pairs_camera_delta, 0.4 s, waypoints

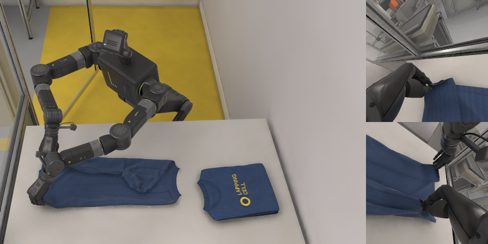R -613 172 1893, -6 58 81, -22 79 -58, 0, tips 15 46 125, 23 51 126, 7 45 124, -13 47 122, -28 49 109. L -640 342 1756, -9 66 75, 69 -50 52, 0, tips 14 -39 126, 21 -54 127, 1 -53 127, -13 -47 122, -28 -49 109. Base. Camera 2465, 8 -65 -76

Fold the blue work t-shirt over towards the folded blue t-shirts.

R: position x=+17 y=-17 z=-11 rotation rx=-0.8 ry=-2.7 rz=-3.0 thumb thumb_x=+5 thumb_y=+35 thumb_z=-18 index index_x=-5 index_y=-23 index_z=-10 middle middle_x=-2 middle_y=-6 middle_z=-4 ring ring_x=+0 ring_y=+1 ring_z=+0 little little_x=+0 little_y=+1 little_z=+0 | L: position x=+28 y=-27 z=-30 rotation rx=-1.3 ry=-1.3 rz=+1.6 thumb thumb_x=+5 thumb_y=-38 thumb_z=-20 index index_x=-2 index_y=+23 index_z=-10 middle middle_x=+4 middle_y=+13 middle_z=-7 ring ring_x=+0 ring_y=+0 ring_z=+0 little little_x=+0 little_y=-1 little_z=+0 | base forward=+0 left=+0 turn_left=+0.0
